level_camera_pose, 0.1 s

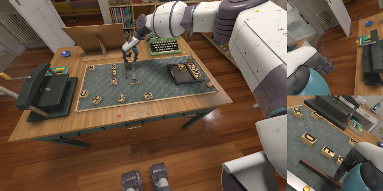R -100 478 635, 0 100 -1, -98 0 -21, 23, tips 22 28 153, 23 88 154, 9 54 93. L -598 167 15, -1 100 0, 67 0 -75, 119, tips 22 14 152, 30 -130 154, 6 -130 154. Base. Camera 562, 0 84 54, 100 0 0
R475619409500600499402500479023t500500500i500500500m500500500 L351542254499600500567500425119t500500500i500500500m500500500 B500500500

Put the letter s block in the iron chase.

R458620410500600500402500478023 L351542254500600500567500425119
